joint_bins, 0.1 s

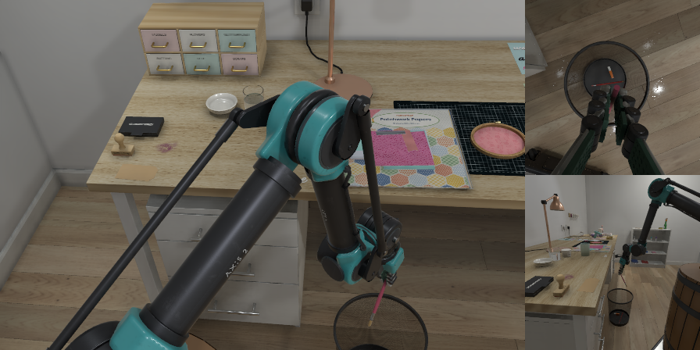R joints -5 61 165 0 74 -7, 872 19 528, 28 3 -96, 20 -98 3, 6. Camera 200 -436 1603, 42 60 -67, 78 -62 -6

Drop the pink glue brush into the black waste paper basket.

128 135 128 127 129 130 2
